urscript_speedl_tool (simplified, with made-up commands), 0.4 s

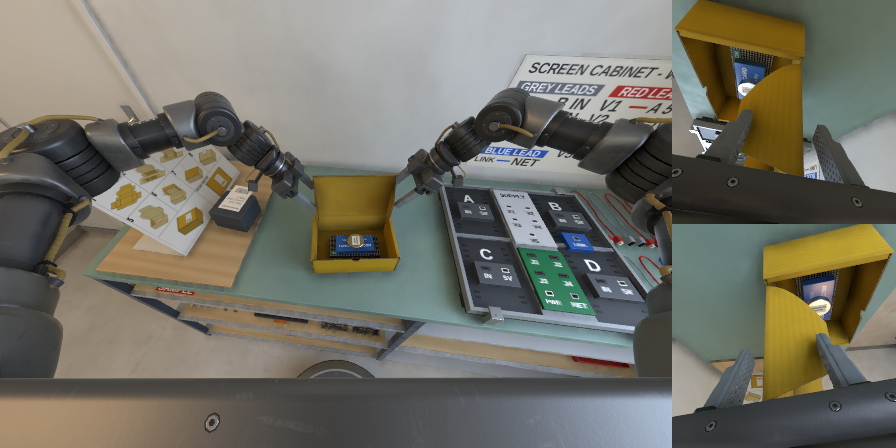R 172 448 462, -58 82 3, 4 6 -100, 68. L -70 450 455, 58 81 6, -3 -5 100, 67. Base. Head 0 52. Camera 645, 0 79 62, 100 0 0

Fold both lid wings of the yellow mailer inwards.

right: speedl(in_tool([-0.020, -0.006, 0.019, 0.00, -0.20, 0.00]), a=5)
right: rq_move(222)
left: speedl(in_tool([-0.020, 0.007, 0.019, -0.01, -0.19, 0.00]), a=5)
left: rq_move(224)
set_base([0.000, 0.000, 0.000])
set_head([0.00, 0.00])
